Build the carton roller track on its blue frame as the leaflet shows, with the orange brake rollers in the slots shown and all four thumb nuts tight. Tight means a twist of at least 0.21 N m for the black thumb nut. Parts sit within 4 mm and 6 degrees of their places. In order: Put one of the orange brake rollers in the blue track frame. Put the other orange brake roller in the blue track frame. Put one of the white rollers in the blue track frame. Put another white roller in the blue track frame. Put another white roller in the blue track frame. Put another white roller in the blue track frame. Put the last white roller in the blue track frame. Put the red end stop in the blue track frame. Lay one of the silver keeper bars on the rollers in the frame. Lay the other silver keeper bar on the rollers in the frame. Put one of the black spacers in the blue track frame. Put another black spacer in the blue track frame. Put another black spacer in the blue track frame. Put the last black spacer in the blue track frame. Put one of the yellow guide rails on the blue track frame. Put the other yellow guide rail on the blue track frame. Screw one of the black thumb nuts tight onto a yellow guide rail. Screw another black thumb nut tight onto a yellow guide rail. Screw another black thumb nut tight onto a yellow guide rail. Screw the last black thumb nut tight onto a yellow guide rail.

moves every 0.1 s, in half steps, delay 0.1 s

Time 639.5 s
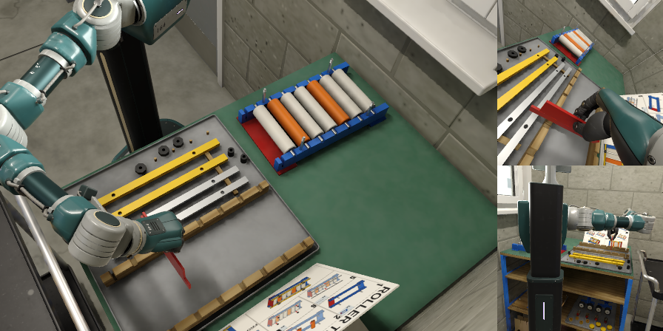C559 R470718344499600500583501555000t514539624i524553626m506554625r490542556l478541551e385674374

R555498592500502500500
R557498594e508498495
R555498594502502498500e513498491
R555498594e517500489
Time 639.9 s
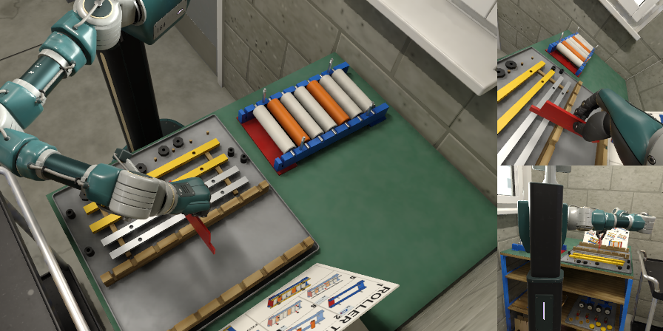C559 R481718361498600500584502555000t514539624i524553626m506554625r490542556l478541551e387674373

R555498592
R555498594
R553498594
R553498594500502500500
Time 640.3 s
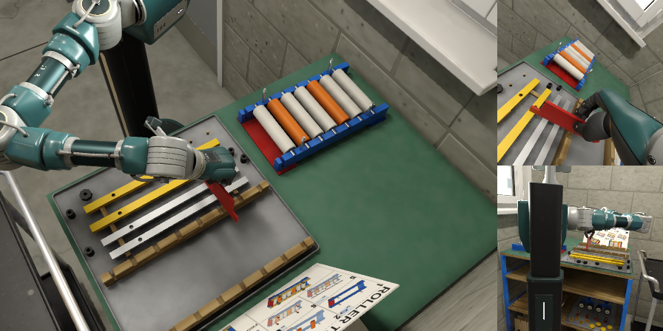C559 R494718382499600501584501554000t514539624i524553626m506554625r490542556l478541551e395675370

R555498592
R555498594
R555496594e571504487
R555498594t504521492i497487495r500501500l500501499e573500487
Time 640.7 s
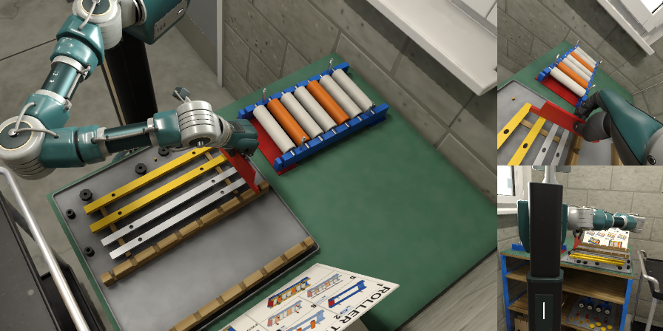C559 R506718402499600501584501554000t514539624i524553626m506554625r490542556l478541551e409677367

R555498592500502498500
R554502590
R544506577
R530520554
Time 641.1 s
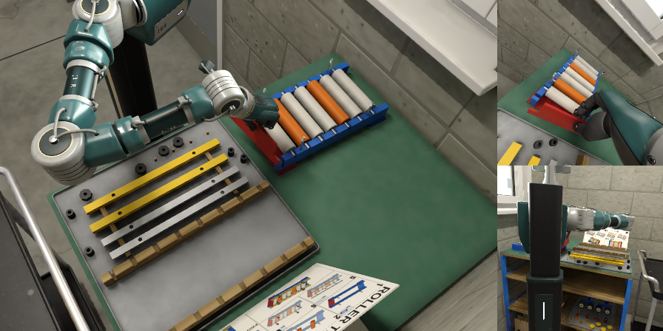C559 R518719420499600500585501553000t514538625i526551626m506554625r490543556l478542551e428678366

R514520529
R503510512
hold
R500498504t504522491i495489495
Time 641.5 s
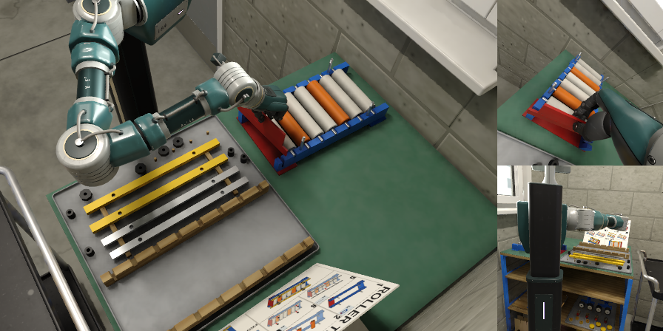C559 R520722423499600501585500553000t514538625i526551626m506554625r490543556l478542551e431680366

hold
hold
hold
R500500500
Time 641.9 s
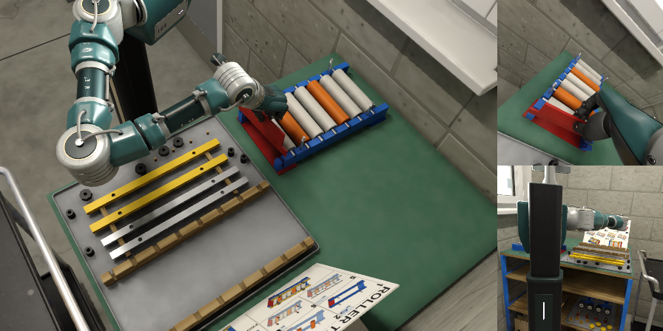C559 R520722423499600501585500553000t514539624i524552626m506554625r490543556l478542551e431680366

hold
hold
hold
R500500502502508500500
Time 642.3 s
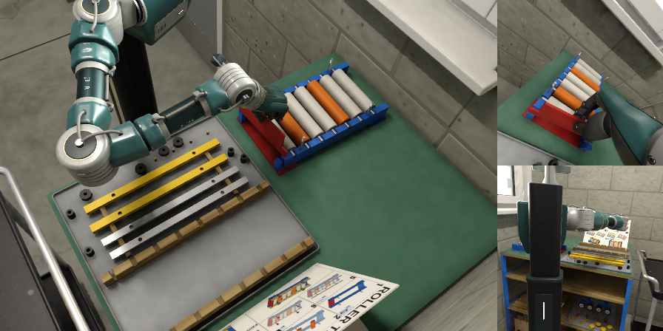C559 R520722423499600501585500553000t514539624i524552626m506554625r490543556l478542551e431680366

R502502500504518498500
R502506500504520498500
R502508502
R502508502500504500500
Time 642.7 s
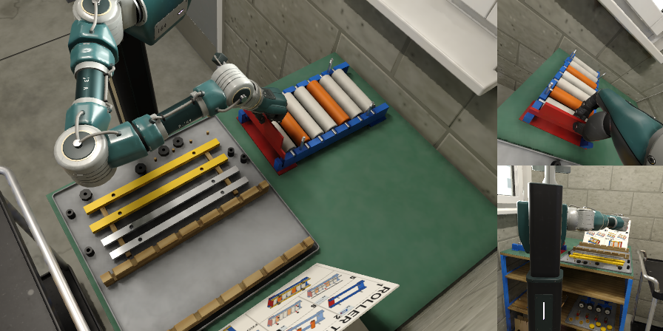C559 R520723423500600503590498544000t514539624i524552626m506554625r490543556l478542551e430681366

R500508502
R498508502
R498508502
R500508502
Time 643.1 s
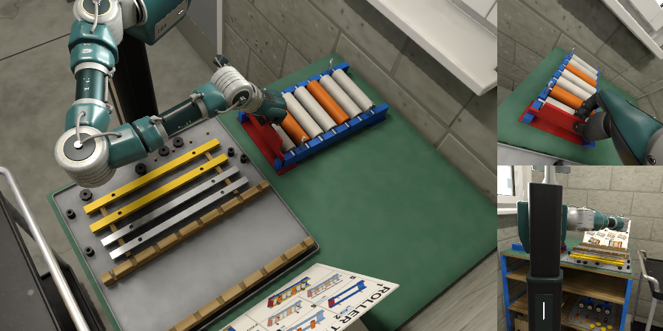C559 R520725423500600503590498543000t514539624i524552626m506554625r490543556l478542551e429682366

R500508504
R500508504
R500508504
R500508502t506522491
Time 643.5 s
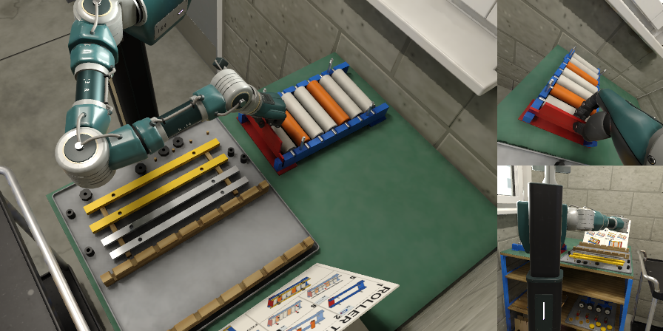C559 R521727423500600503590498543000t514539624i524552626m506554625r490543556l478542551e429683366

R500506502
R500506502
R500508502
R500508504
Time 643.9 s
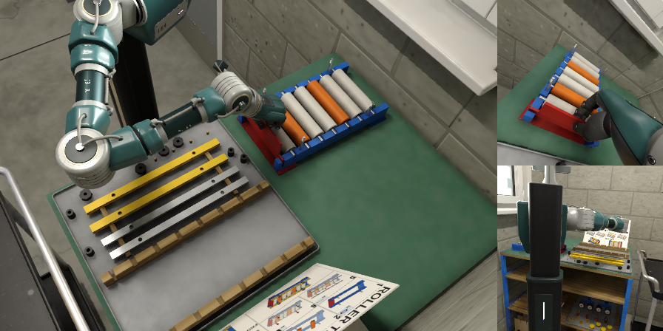C559 R521729423500600503590498543000t515539624i524552626m506554625r490543556l478542551e429684366

hold
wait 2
Rt503511496i499494498m500495498
R500498502498502500500t499500500i500499500m500499500
Rt500499500i500501500m500501500
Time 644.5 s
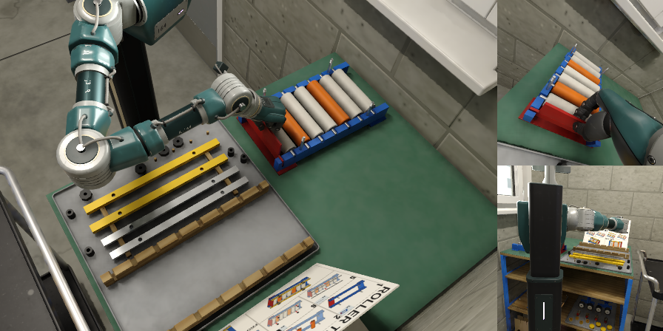C559 R521730423500600503590498543001t515538625i524553626m507555625r490543556l478542551e429684366

R498498502500500500500t500499500i499502500m500502500
Rt500499500i500503500m500502500
Rt501498500i500503500m500503500
Rt501492500i500511500m500508500r500499504l500498503
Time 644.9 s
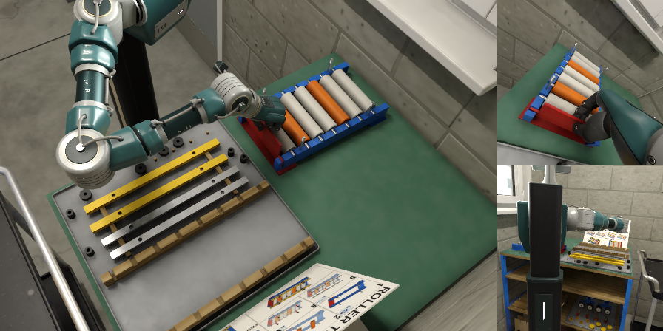C559 R520730423500600503590498543005t514536625i524555626m507557626r490543556l478542551e429684366

Ri500511500m500509500
Ri500508500m500506500r500498507l501498506
Rl501500504
R500498504i500500499r499501503l501500503
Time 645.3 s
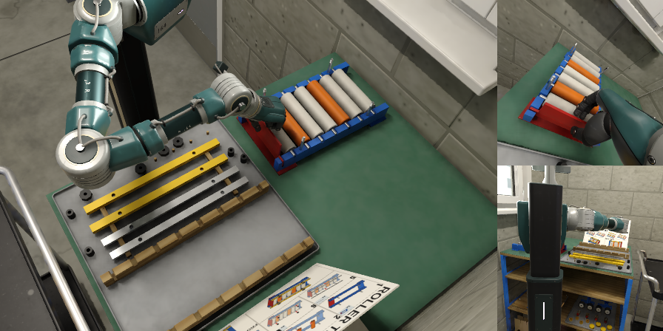C559 R520730423500600503591498543022t515529625i524566626m507565625r490541563l479540556e429684366

R500486504r500500502l500500502
R500468504r500500502
R500448504l500500502e502474498
R500432502r500499501e504464498
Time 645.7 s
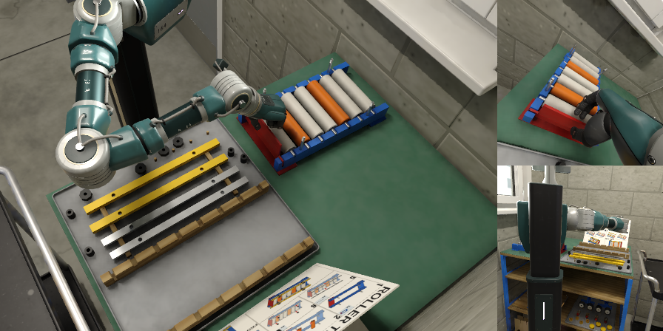C559 R521724423500600503591498542022t515528625i524565625m507565625r490541565l478540558e430681366

R498436502r500499501
R498452504500498500500l501499501
R500472504
R500488502
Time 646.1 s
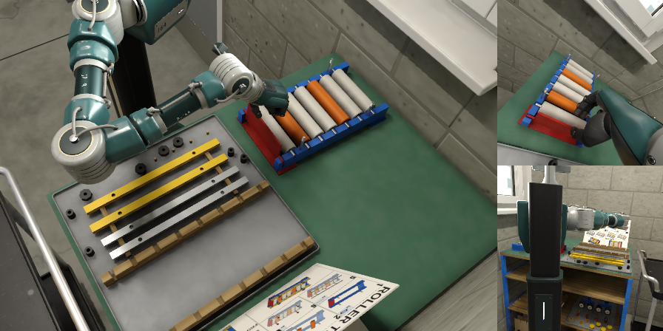C559 R521713423501600503590498543022t515528625i524565625m507565625r490540566l479539560e430676366

R500498502
hold
hold
B499503496
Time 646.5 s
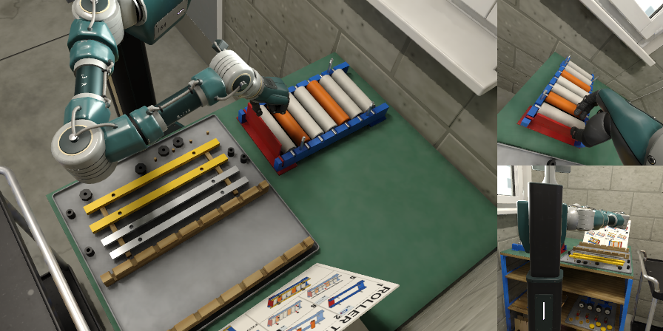C559 R521713423500600503590498543022t515528625i524565625m507565625r490540566l479539560e430676366

B496511485
B493522470
B491533456
B489541445
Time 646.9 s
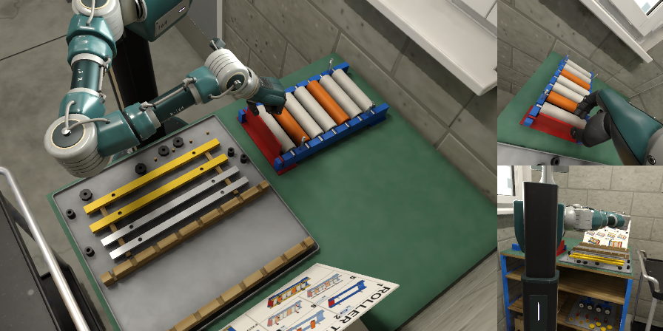C559 R517713424501600503593498536022t515528625i524565625m507565625r490540566l479539560e424676374

B487548436
B486553429
B486556425
B486556424
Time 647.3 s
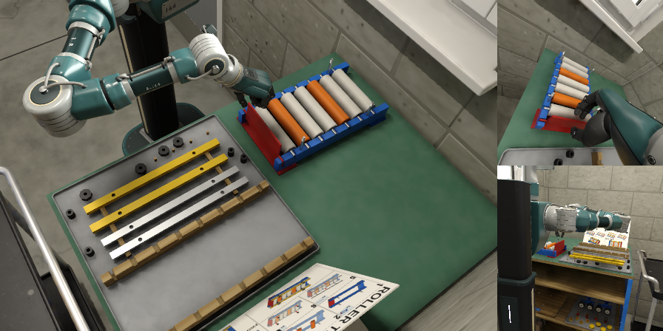C559 R509713430501600503599498514022t515528625i524565625m507565625r490540566l479539560e408676400

B487554426
B487551431
B488545439
B490537450
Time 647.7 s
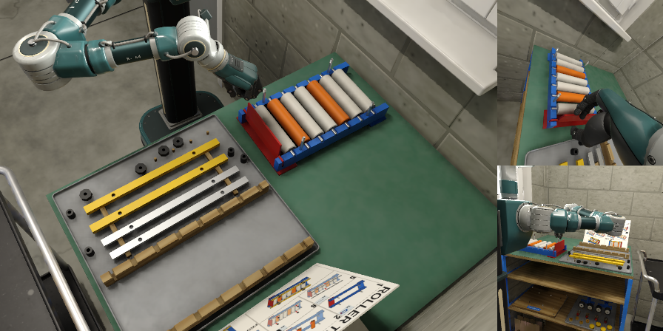C559 R503713436502600502600498496022t515528625i524565625m507565625r490540566l479539560e397676428

B493528462
B495518475
B497508488
hold
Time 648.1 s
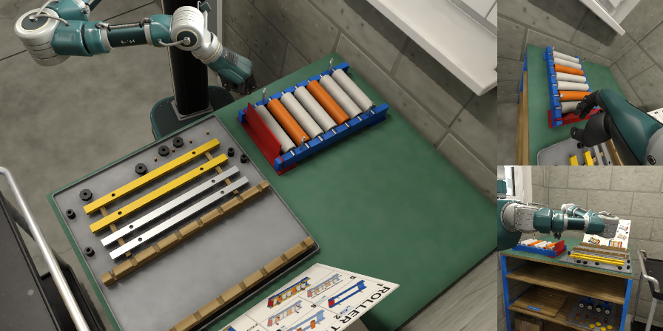C559 R501713439502600502599498488022t515528625i524565625m507565625r490540566l479539560e394676440

hold
hold
hold
hold
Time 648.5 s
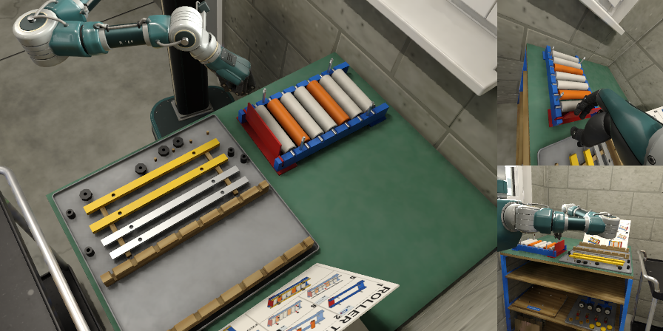C559 R501713439502600502599498488022t515528625i524565625m507565625r490540566l479539560e394676439

hold
hold
R489500481500508500500t500499500i500501500m500501500
R475502454498518500500
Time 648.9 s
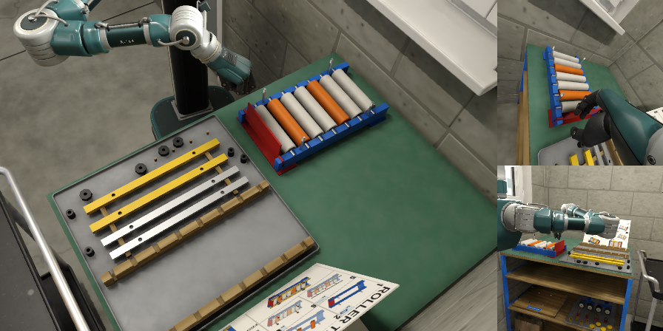C559 R500713437502600502599498486022t515528625i524566625m507565625r490540566l479539560e394676440

R461506429498528500500
R452506414498532498500
R449506406498536498500
R449506406498536500500
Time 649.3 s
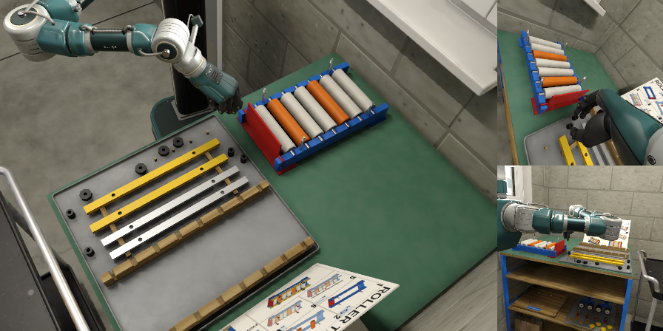C559 R489715417503600500592497461024t515527625i524566625m507566625r490540566l479539560e386677445

R451506406498536500500
R449506406498536500500e479496514
R449506406496536500500e487494509
R449506406496536500500
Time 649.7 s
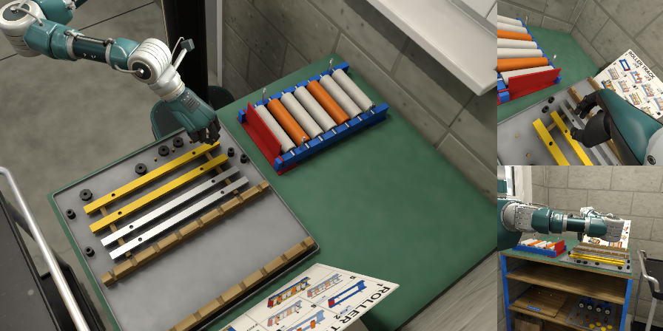C559 R478717397503600498579496438024t515527625i524566625m507566625r490540566l479539560e382676447

R449506406498536500500
R450506410498536500500
R459514425496534500500
R468528442496530500500
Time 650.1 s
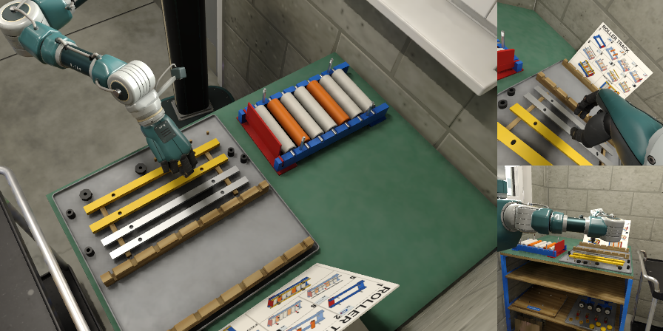C559 R467719378503600496560495420024t515527625i524566625m507566625r490540566l479539560e383677447

R479556458498518500500
R486582473
R493580487
R498558498498500500500e502514500
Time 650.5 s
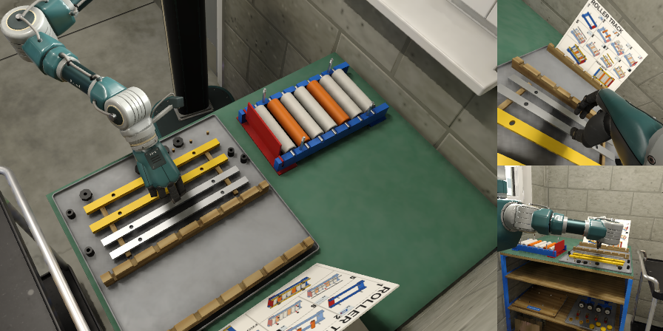C559 R464733373503600496556495417024t515527625i524566625m507566625r490540566l479539560e384682447

R502528502
R502508502
hold
hold
R502518504
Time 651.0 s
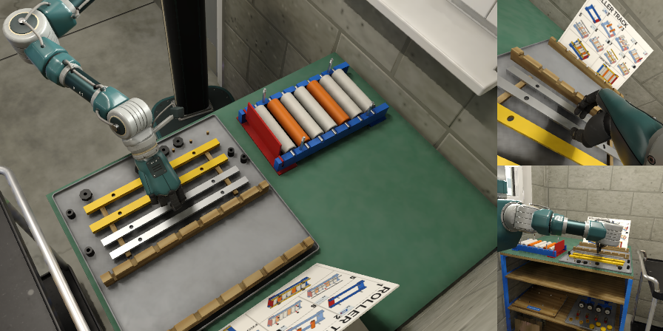C559 R464737373503600496556495417024t515527625i524566625m507566625r490540566l479539560e384683447

R504536504
R502542502
R502534502t500504500i500498500m500497500
R502522504t500506500i500496500m500494500
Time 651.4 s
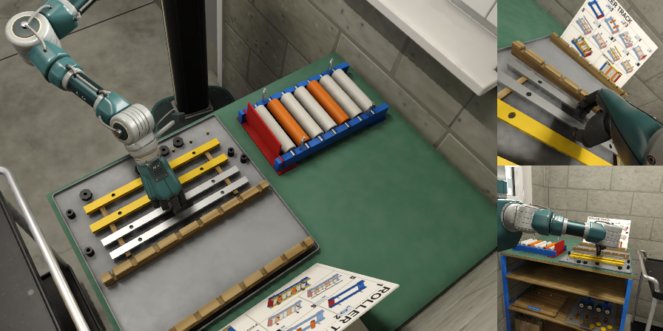C559 R465744373503600496556495417024t515527625i524566625m507566625r490540566l479539560e385685447

R502508502t500506500i500496500
R500502502498502500500t500506500i500496500m500494500
Rt500501499i500495500m499500499
R500502504500502500500i500497500
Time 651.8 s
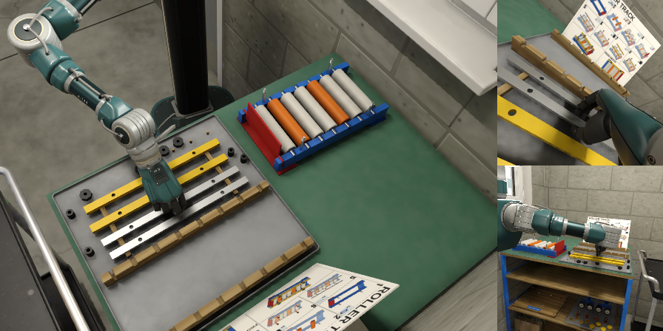C559 R465746373503600495556494417015t515532625i524562626m507562626r490540566l479539560e385686447

Rt501509497i499498499m499495498r500500499l500500499
R500500502t501516496i499496498m500492498r500500497l500500498
Rt502521494i498493497m500490497l501500497
R502496502t502519494r500500497
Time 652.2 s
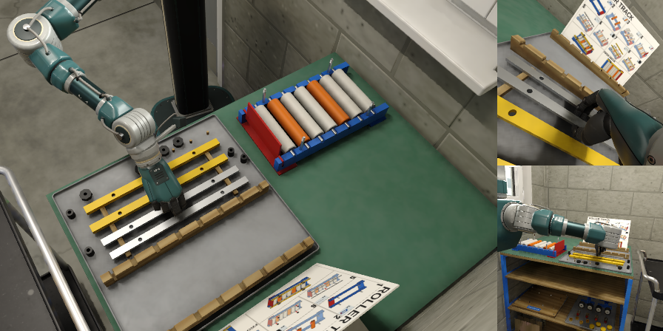C559 R465746373503600495555494417013t515533625i524562625m507561626r490540564l479539558e385686447

R502476502m499490496r500500497l501500497
R502448502r500500497
R502416504t501518494r500500497l500500498
R503398508i499492497r500500497l500500498e494464500
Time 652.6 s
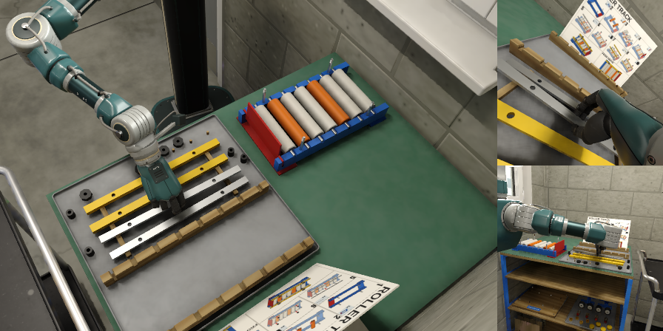C559 R465737373503600495555494417013t516534625i523562625m506561626r491540560l479539555e384683447

R513394517
R526406532r500501498l500501498
R546440556
R563470575
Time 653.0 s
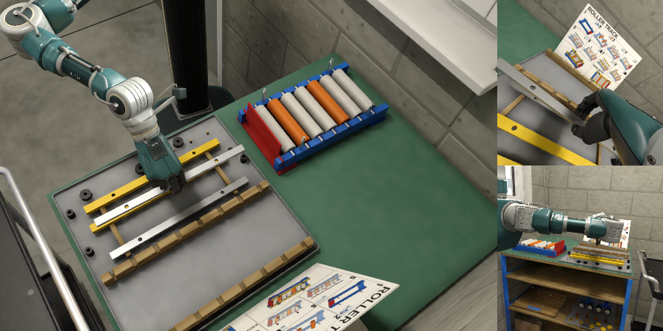C559 R468719377503600495555494417013t515533625i523562625m506561626r491540558l479540553e384677446

R570490583t500518494r499501499l500501499
R570496583e529500482
R570500585502502500500e536496479
R570498585r500501499l500501499
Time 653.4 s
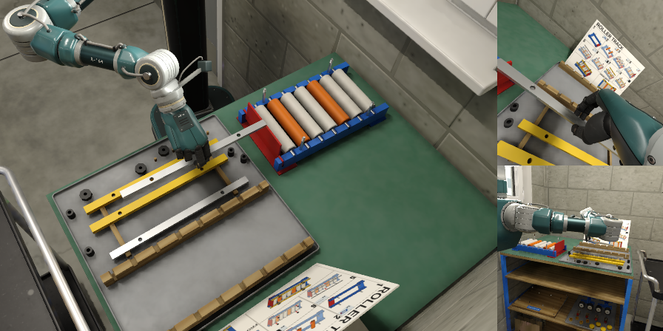C559 R483718394503600495555494417013t515533625i523562625m506561626r490541557l479541552e390677442

R570498585
R572498585
R572500585r500502499
R572500583500500502500e574500471
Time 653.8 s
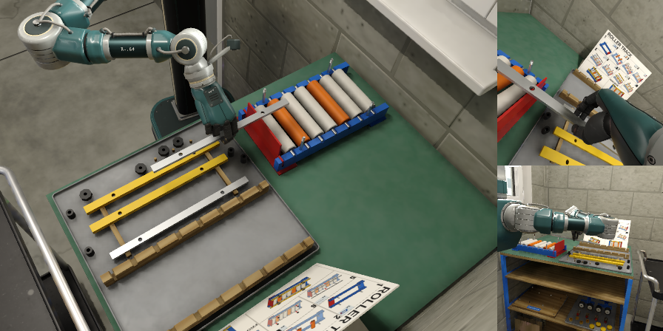C559 R500717414504600495554494416013t515533625i523561625m506561626r490542556l478542551e402678436

R570498585e578496474
R570498585e586502478
R570498585e592502483
R570500583502502500500e597504487
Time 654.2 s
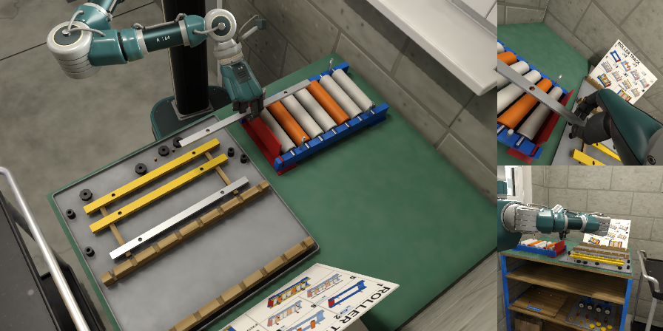C559 R515717431503600495554494416013t515533625i523562625m506561626r490543556l478542551e420678431

R570498583e605498494
R570498585
R570498585
R570500585
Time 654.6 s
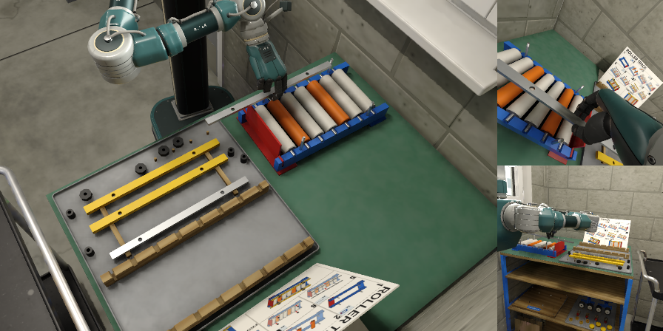C559 R530717448503600496553495415013t515533625i523562625m506561626r490543556l478542551e443678431

R570502583
R566506579e600482527
R550516560500502500500e571474521
R529524536e541488515
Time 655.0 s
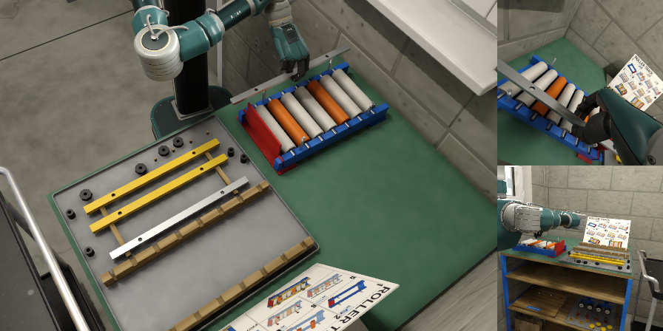C559 R544719464503600496553495415013t515533625i523561625m506561626r490543556l478542551e463676435

R511518515e519500509
R502506506
hold
hold
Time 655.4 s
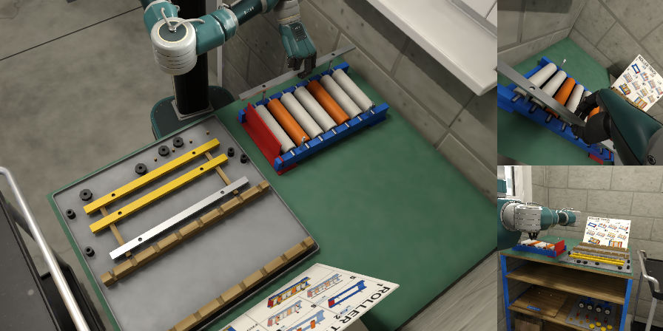C559 R545722466503600496552495415013t515533625i523561625m506561626r490543556l478542551e466676436

hold
Rt499518494
R502498502498498502500
R504498500498498504500
R504498500498498506500
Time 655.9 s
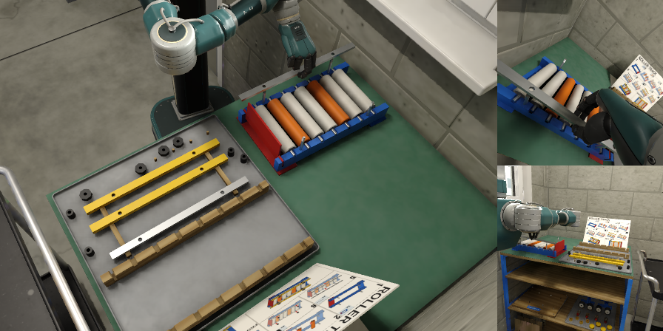C559 R546722465502600495553495416013t514533625i523561625m506561626r490543556l478542551e466675437

R504498502497498508500
hold
R502498502500498502500
hold
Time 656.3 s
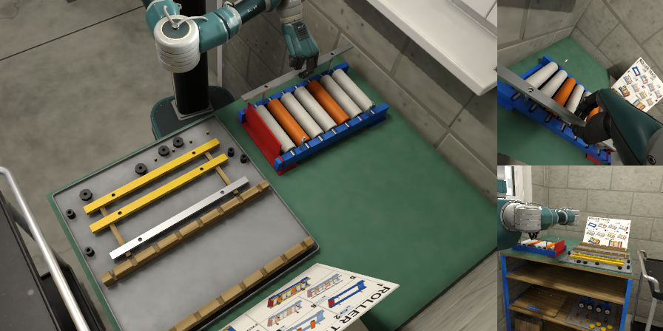C559 R546721465498600494554496416013t514533625i523561625m506561626r490543556l478542551e468675437

hold
hold
R500502504500504500500
R500504504498508502500
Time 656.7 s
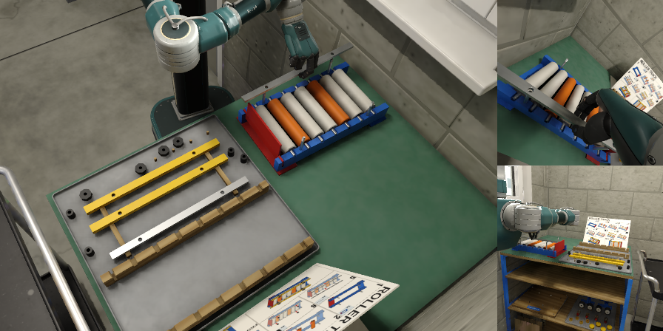C559 R546721465498600494555496416013t514533625i523561625m506561626r490543556l478542551e468675437

R500506504498510502500
R502506502
R500508502
R500508502
